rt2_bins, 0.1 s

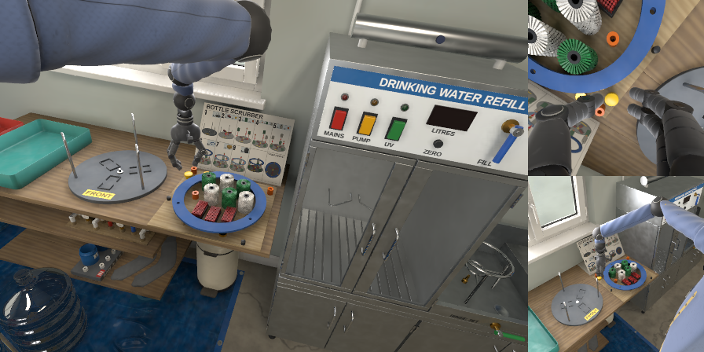R 834 -367 109, -2 0 -100, -35 93 1, 41, tips 0 -32 176, 15 31 178, -15 31 178. Base. Camera -155 -596 760, 82 -8 -57, -1 -99 11

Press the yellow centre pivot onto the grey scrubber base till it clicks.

0 134 129 120 128 128 129 185 128 128 128 128 128 128 128 128 128 128 128 128
